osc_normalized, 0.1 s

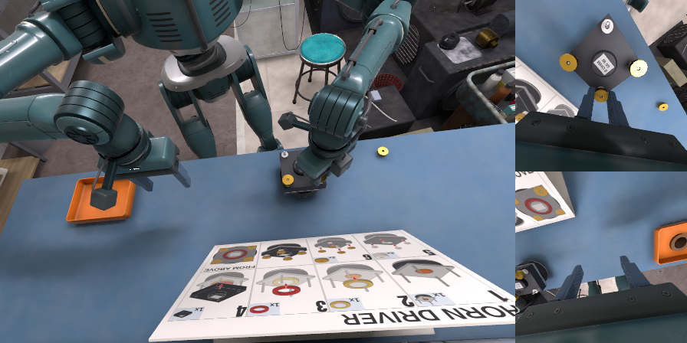R 426 -189 163, 0 -1 -100, -36 -93 1, 68. L 523 106 89, 0 0 -100, -27 96 0, 23. Base. Camera 705 -56 587, -45 8 -89, 41 90 -13

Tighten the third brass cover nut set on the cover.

[0.000, 0.000, 0.000, 0.000, 0.000, 0.000, -0.23, 0.000, 0.000, 0.000, 0.000, 0.000, -0.070, 0.77, 0.000, 0.000, 0.000]
